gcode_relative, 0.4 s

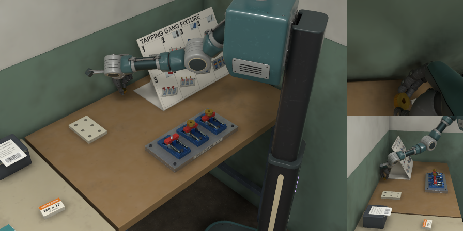R 618 -212 35, -11 -11 -99, 42 -91 6, 22, tips 15 29 124, 24 65 125, 6 67 125, -10 40 61, -21 40 55. Base. Camera -168 1181 1159, 29 -73 -62, -93 -37 0

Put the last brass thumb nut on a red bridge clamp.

G91 G1 X-34.9 Y25.9 Z14.5 A-0.1 B0.0 C33.6 S7.3
M100 (ring) 0.1 0.9 -2.7
M100 (little) -0.2 1.1 -2.0
